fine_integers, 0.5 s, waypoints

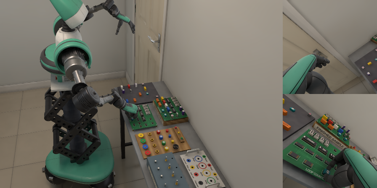R 335 -270 24, 7 1 -100, 100 -4 7, 3, tips 15 34 125, 16 59 126, 6 45 63, -10 43 56, -22 42 51. L 400 201 390, 0 0 -100, -100 0 0, 96, tips 15 12 123, 21 -106 124, 4 -106 125, -13 -107 122, -28 -104 102. Base. Camera 30 -1479 1119, 23 77 -59, 96 -27 2
33501,-26951,2410,22342,21449,825,281,1512,3439,12466,1614,5929,12556,642,4512,6281,-999,4307,5579,-2177,4159,5097,39965,20094,39003,22215,-22204,-21,9600,1510,1200,12309,2108,-10568,12422,400,-10622,12529,-1252,-10688,12155,-2813,-10439,10221,0,0,0

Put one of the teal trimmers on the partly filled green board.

33510,-26948,2419,22338,21449,827,1215,1494,2869,12470,1524,6496,12557,642,4611,6679,-999,4207,5779,-2110,4074,5163,39965,20098,39005,22216,-22205,-18,9600,1510,1198,12309,2108,-10568,12423,400,-10622,12529,-1252,-10688,12155,-2813,-10439,10221,1,-15,-2
